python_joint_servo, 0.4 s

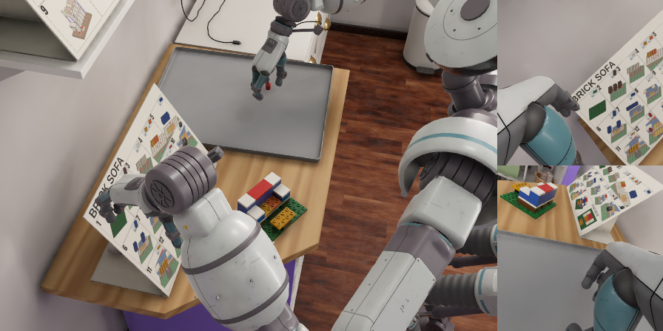R joints 130 52 -96 112 105 -53 -20, 672 -88 76, -2 -1 -100, 24 97 -1, 39, tips 22 17 145, 22 99 147, 9 54 93. L joints 53 75 27 108 79 -100 12, 579 605 302, 0 0 -100, -100 0 0, 119, tips 21 14 152, 30 -130 154, 6 -130 154. Torso joints 292. Base. Camera 107 1064 1183, 32 -58 -75, -87 -49 1
right.servo_j([2.270, 0.910, -1.667, 1.959, 1.831, -0.922, -0.356])
right.gripper.move(0.039)
right.move_thumb(0.022, 0.017, 0.145)
right.move_index(0.022, 0.099, 0.147)
right.move_middle(0.009, 0.054, 0.093)
left.servo_j([0.917, 1.315, 0.470, 1.891, 1.375, -1.745, 0.201])
left.gripper.move(0.119)
left.move_thumb(0.021, 0.014, 0.152)
left.move_index(0.030, -0.130, 0.154)
left.move_middle(0.006, -0.130, 0.154)
torso.move(0.292)
base.move(0.000, 0.000, 0.000)

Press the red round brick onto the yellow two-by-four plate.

right.servo_j([2.239, 0.965, -1.656, 1.849, 1.910, -0.953, -0.545])
left.servo_j([0.917, 1.317, 0.468, 1.890, 1.376, -1.745, 0.201])
